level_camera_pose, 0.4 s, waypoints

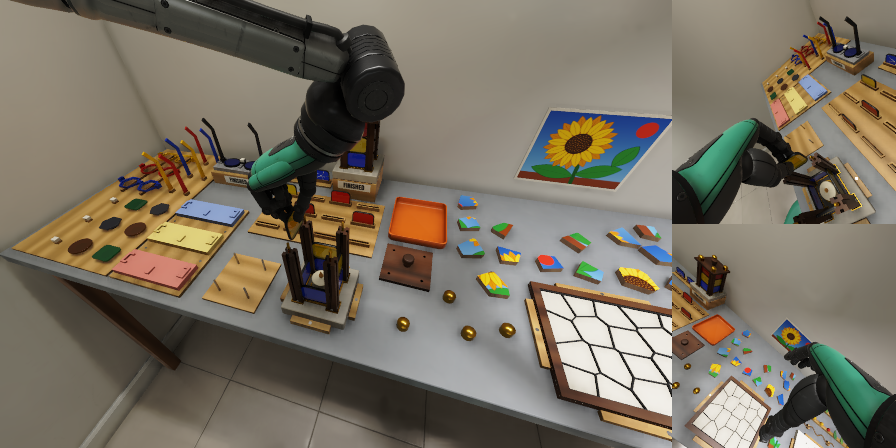R 410 43 188, 0 100 1, 16 -1 99, 96, tips 15 -12 123, 21 106 124, 4 106 125, -13 107 122, -28 104 102. L -70 258 303, 0 100 0, 96 0 -29, 0, tips 15 -40 124, 24 -55 125, 7 -55 125, -10 -43 56, -22 -41 51. Base. Head 9 33. Camera 461, -2 68 73, 100 3 0
R602511297500600501516499599096t500500500i500500500m500500500r500500500l500500500 L482565326500600500596500471000t500500500i500500500m500500500r500500500l500500500 B500500500 E500500

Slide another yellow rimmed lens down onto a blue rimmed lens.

L483572326499600500595501470000t501488496i499505498m499506497l501500500
